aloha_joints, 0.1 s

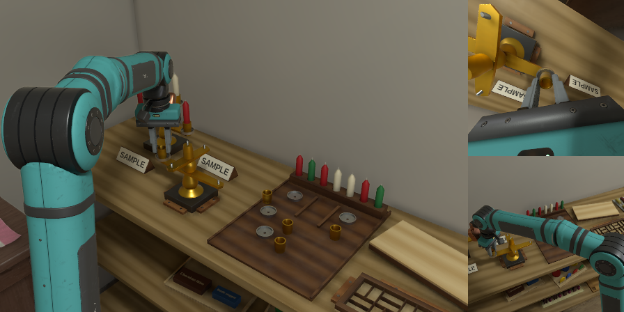R joints -40 10 96 0 74 -3, 593 440 120, 0 0 -100, -68 73 0, 25. Camera -80 -537 782, 60 62 -51, 71 -70 -2
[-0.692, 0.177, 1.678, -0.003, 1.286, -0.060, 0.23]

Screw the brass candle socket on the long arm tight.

[-0.691, 0.179, 1.677, -0.001, 1.287, 0.481, 0.00]
